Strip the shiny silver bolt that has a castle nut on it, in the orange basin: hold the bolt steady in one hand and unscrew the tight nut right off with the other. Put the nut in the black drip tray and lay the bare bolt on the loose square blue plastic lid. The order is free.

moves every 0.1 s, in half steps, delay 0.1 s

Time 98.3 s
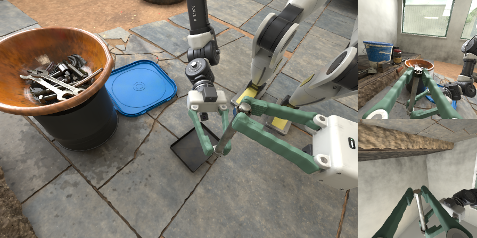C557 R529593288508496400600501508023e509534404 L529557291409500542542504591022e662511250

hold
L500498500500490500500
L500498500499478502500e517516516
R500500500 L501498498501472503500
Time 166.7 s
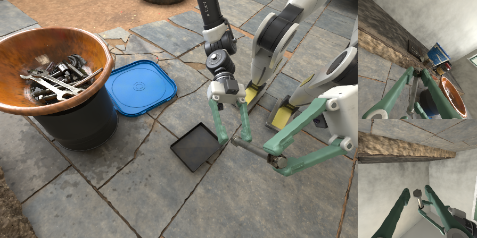C557 R542597297502505400600508503044e511535410 L544568275414526455449443565022e679534282

hold
hold
hold
hold
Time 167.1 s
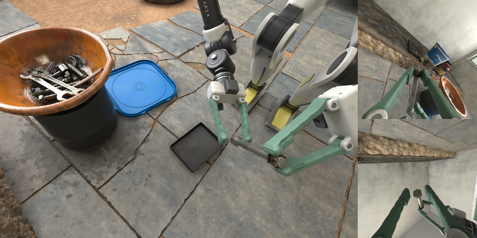C557 R542597297502505400600508503044e511535410 L544568275414526455449443565022e679534282

R500498500500500500460
R501496498500500500460
R501496498500500500460
R500498500500500500461
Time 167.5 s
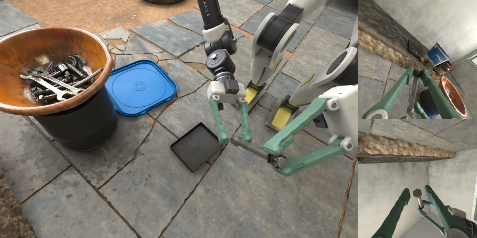C557 R543596297502505400600508503034e511535410 L544568275414526455449443565022e679534282

hold
hold
L500498500
hold
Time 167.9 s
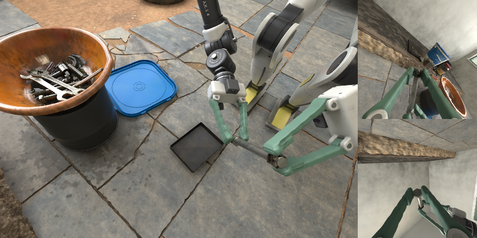C557 R543596297502506400600508503023e511535410 L544568275414526456449443565022e679534282

hold
hold
hold
hold
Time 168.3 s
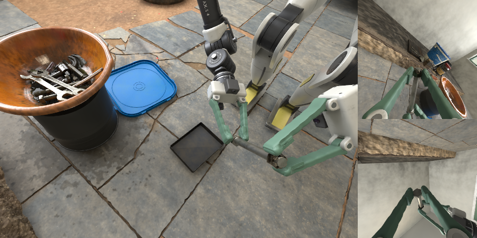C557 R543596297502506400600508503023e511535410 L544568275414526456449443565022e679534282

L500498500500500500510
L500498500500500500505
hold
hold
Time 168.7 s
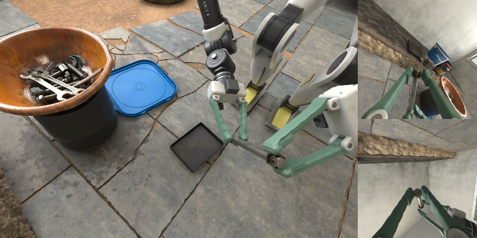C557 R542596297502506400600508503023e511535410 L544567275414526455449443565027e679534282

hold
hold
hold
L499500502500502500500
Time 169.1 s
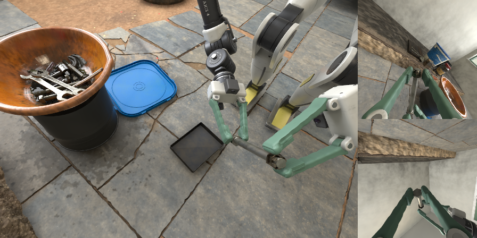C557 R542596297502506400600508503023e511535410 L544568275414526455449443565027e679534282

L497502501502506501500
L497502501502506501500
L498500499
hold
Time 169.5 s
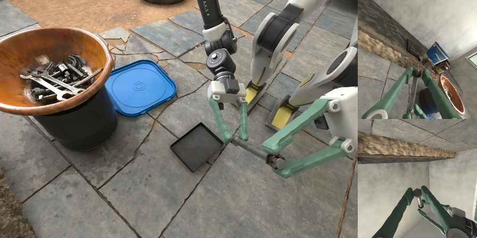C557 R542596297502506400600508503023e511535410 L544568275413526458451443566027e679533280

hold
hold
hold
L500500500
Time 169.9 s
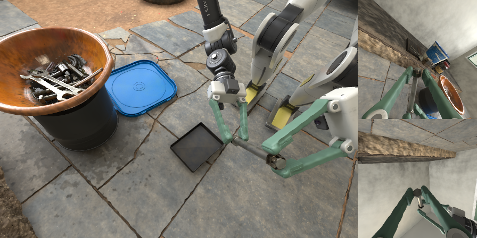C557 R542596297502506400600508503023e511535410 L544568275413526458451443566027e679533280

hold
hold
L500500500500500500472
hold
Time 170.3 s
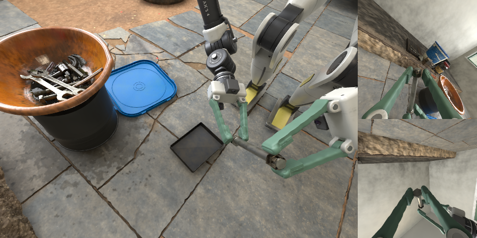C557 R542596297502506400600508503023e511535410 L544568275413526458451443566027e679533280

hold
hold
hold
hold
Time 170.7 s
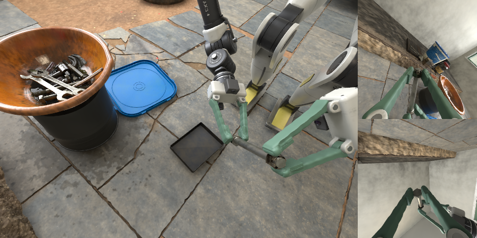C557 R542596297502505400600508503023e511535410 L544568275413526458451443566022e679533280

hold
hold
hold
hold
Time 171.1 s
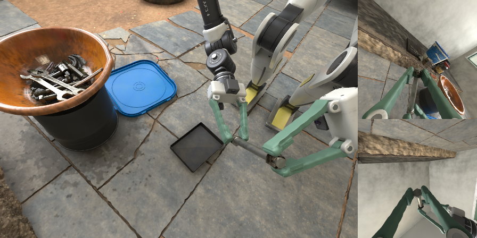C557 R542596297502505400600508502023e511535410 L544568275413527458451443566022e679533280

hold
hold
hold
hold
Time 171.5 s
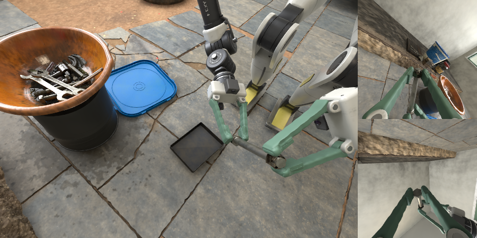C557 R542596297502505400600508502023e511535410 L544568275413527458451443566022e679533280

hold
hold
hold
hold
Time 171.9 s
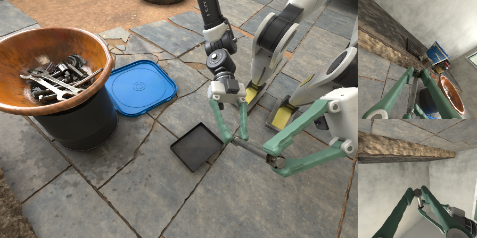C557 R542596297502505400600508502023e511535410 L544568275413527458451443566022e679533280

hold
hold
hold
hold
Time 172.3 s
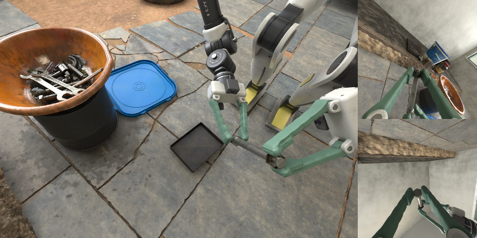C557 R542596297502505400600508502023e511535410 L544568275413527458451443566022e679533280

hold
hold
hold
hold
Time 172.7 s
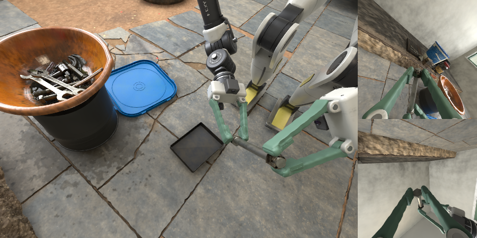C557 R542596297502505400600508502023e511535410 L544568275413527458451443566022e679533280

hold
hold
hold
hold
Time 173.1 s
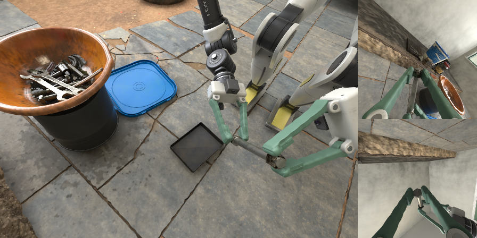C557 R542596297502505400600508502023e511535410 L544568275413527458451443566022e679533280

hold
hold
hold
hold
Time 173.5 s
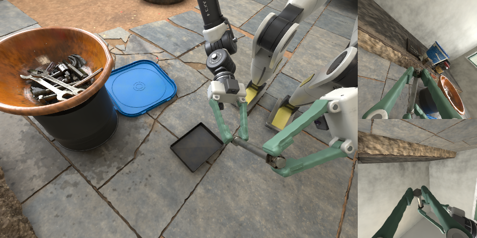C557 R542596297502505400600508502023e511535410 L544568275413527458451443566022e679533280

hold
hold
hold
hold
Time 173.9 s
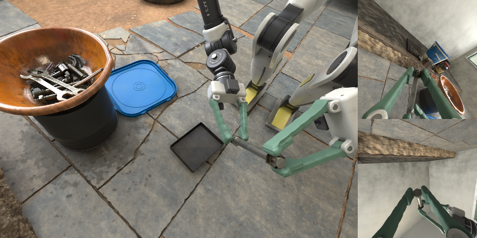C557 R542596297502505400600508503023e511535410 L544568275413527458451443566022e679533280

hold
hold
hold
hold
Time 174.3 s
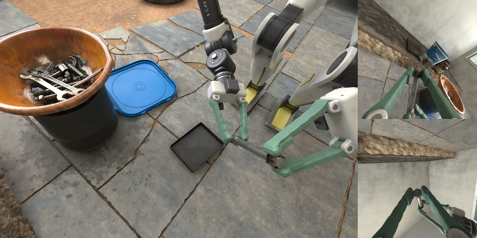C557 R542596297502505400600508503023e511535410 L544568275413527458451443566022e679533280

hold
hold
hold
hold
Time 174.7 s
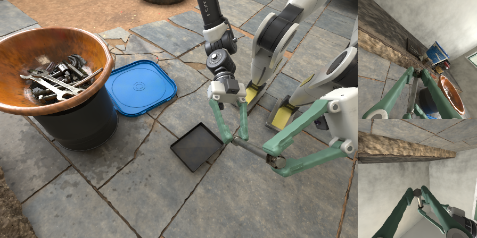C557 R542596297502505400600508503023e511535410 L544568275413527458451443566022e679533280

hold
hold
hold
R505514503506498501500 L507518499506498501500
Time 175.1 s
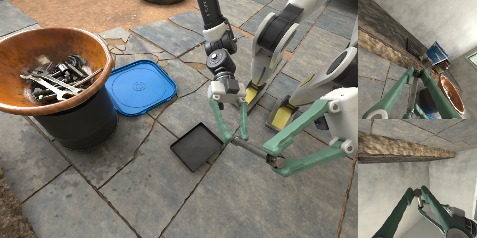C557 R542596297502505400600508503023e511535410 L544568275413527458451443566022e679533280

R511530506512494502500 L514540496512496502500
R513546509517490502500 L521560495518492501500
R517554511521488500500e481490490 L526574494522490501500
R518560512525488500500e478490486 L529584493525488500500
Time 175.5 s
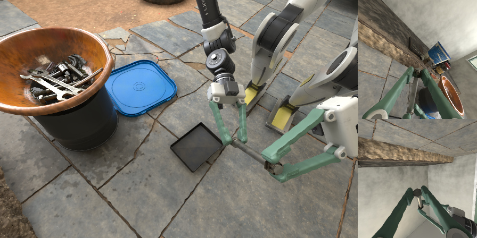C557 R545603299507515401599508508023e508533409 L547577274415530457449436558022e681534283

R519562510525488500500e483490486 L530588491528488499500
R519562510525488500500e487492486 L531588494526488498500
R519562510525490500500e489492483 L531590496526490498500
R519562510527490501500 L531590496528490499500
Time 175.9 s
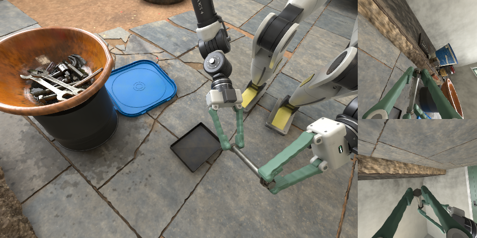C557 R549617301515534407598506518023e505532406 L553596272418538457445427540022e683536288

R520560509528490499500 L531590496529490497500
R519560508526490498500 L530590498527490496500
R519560508526492498500 L530590500527492496500
R520560506526492498500 L530592500529492497500e486506509
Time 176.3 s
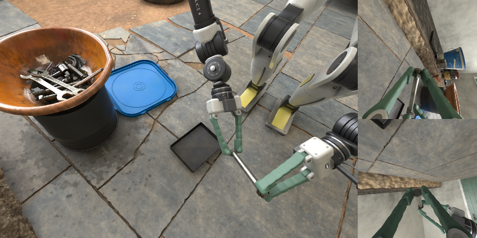C557 R553630304522551417597501526023e505531401 L560616271422547459442421521022e682537292

R520558504528492499500 L530592498529492497500
R520558504528494499500e511498458 L530592500529492497500
R520556504526494498500e517498455 L529590502527494496500
R519552503524494497500 L526584503525494495500
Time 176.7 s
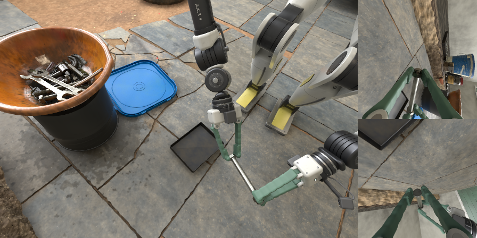C557 R557643305527567430595495531023e507531393 L566635271424555465441419500022e677539294

R515546501523496499500 L523574503522496496500
R513534500519498499500 L517556502517498498500
R510524499512498499500 L512540502513498498500
R504512497 L506520501
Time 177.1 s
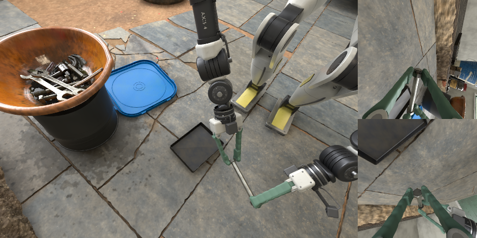C557 R561653306529577443594489533023e512531386 L571650271426561472441421486022e671540297

hold
R499498497500502500500
hold
hold
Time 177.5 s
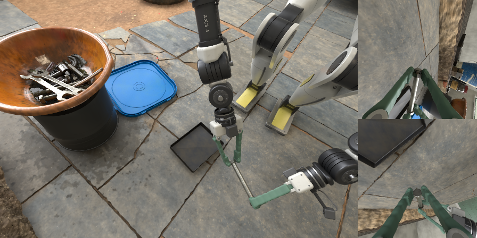C557 R561654306530577444593488533023e513531386 L571652271426562472440421484022e671540297

hold
hold
hold
L499498502
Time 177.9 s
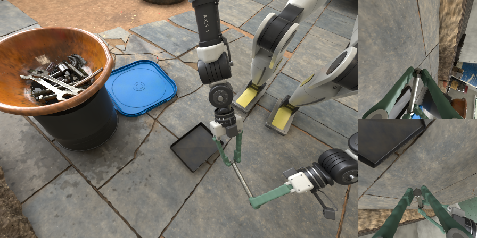C557 R561654306530577444593488533023e513531386 L571652271426562472440421484022e671540297

R500506500e501514514 L499506502e503508499
R500520500e507538533 L501520503e506522501
R502534501e512560545 L501536503e510540503
R500546500e518570542 L499546502501500498500e506548506
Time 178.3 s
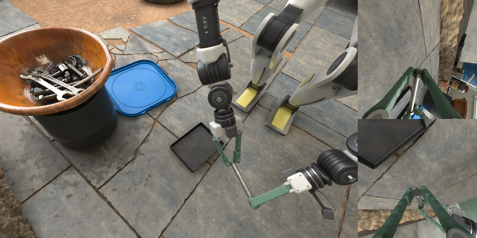C557 R561657306530578445593487533023e514538391 L571655271426562472440422484022e671545298

R501552498e523568533 L499552502e499550506
R498548499e520562527 L497546501498502499500e498546504
R499540497e513554523 L497538501e504544500
R499538497e511550517 L498536499e504540500
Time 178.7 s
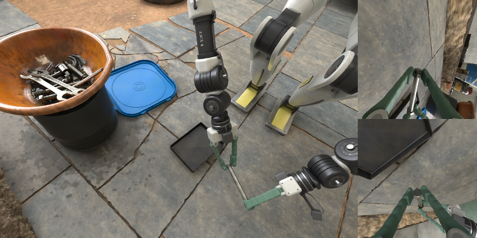C557 R561668306530577444594487533023e518551396 L571666271427562473440422484022e671555299

R499536497e512548516 L498534499e503538499
R497536496e517546516 L498534499e500536500
R497536496e520544513 L498534499e497536501
R499534497e523542512 L498534499e498534504
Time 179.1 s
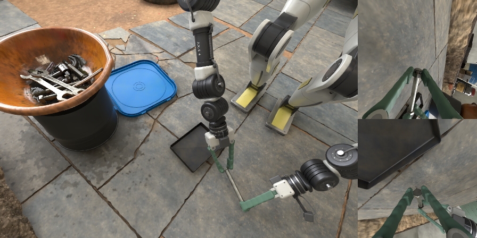C557 R561676305530577444593488533023e521561399 L571674271427562473440422484022e670563299

R501526498e522538519 L500524500e505528503
R501512498e521522516 L502510501e506514501
Re513508509 Le502504501
hold
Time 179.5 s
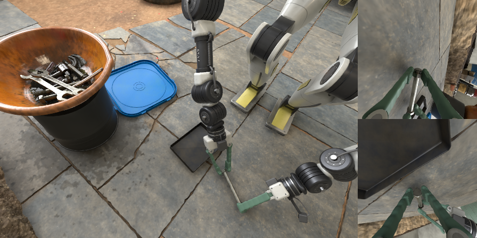C557 R561680305530577444594488533023e525566402 L571678271426562473440422484022e671567300

L500500500500500500500
hold
hold
hold
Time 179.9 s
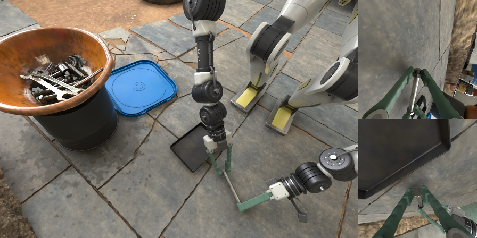C557 R561680305530577444594488533023e525566401 L571678271426562473440422484022e670567300

hold
hold
hold
hold
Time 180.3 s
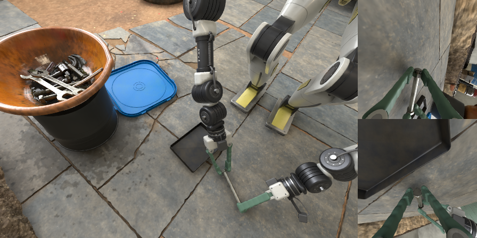C557 R561680305530577444594488533023e525566401 L571678271426562473440422484022e670567300

hold
hold
hold
hold
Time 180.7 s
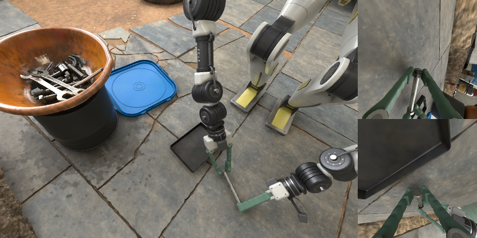C557 R561680305530577444594488533023e525566401 L571678271426562473440422484022e670567300

hold
hold
hold
hold
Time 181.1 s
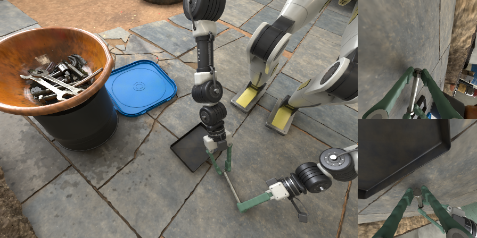C557 R561680305530577444594488533023e525566401 L571678271426562473440422484022e670567300

hold
hold
hold
hold
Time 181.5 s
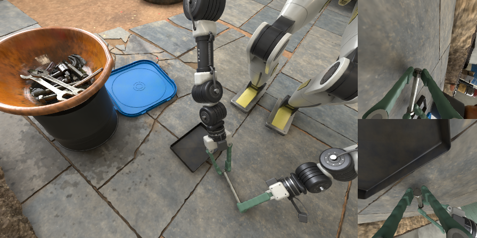C557 R561680305530577444594488533023e525566401 L571678271426562473440422484022e670567300

hold
hold
hold
hold
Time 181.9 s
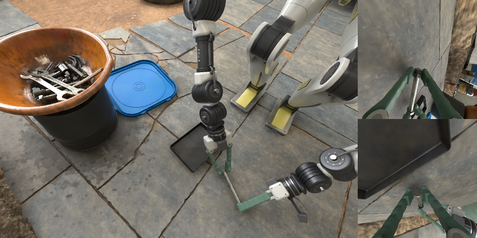C557 R561680305530577444594488533023e525566401 L571678271426562473440422484022e670567300

hold
hold
hold
hold
